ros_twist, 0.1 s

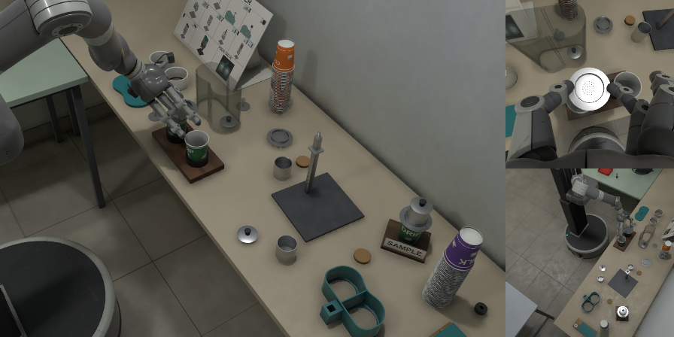R 606 -57 168, 61 -20 -77, -30 -95 1, 60, tips 0 -41 176, 30 108 169, 0 42 178, -30 105 171. Base. Camera 2 -1152 1217, 44 53 -73, 81 -58 6

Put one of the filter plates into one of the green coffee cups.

twist: {linear: {x: -0.030, y: 0.056, z: -0.060}, angular: {x: 0.00, y: -0.02, z: -0.04}}
gripper: {position: 0.045}
thumb: {thumb_x: 0.000, thumb_y: 0.000, thumb_z: 0.000}
index: {index_x: 0.000, index_y: 0.000, index_z: 0.000}
middle: {middle_x: 0.000, middle_y: 0.000, middle_z: 0.000}
ring: {ring_x: 0.000, ring_y: 0.000, ring_z: 0.000}
cmd_vel: {linear: {x: 0.000, y: 0.000}, angular: {z: 0.00}}
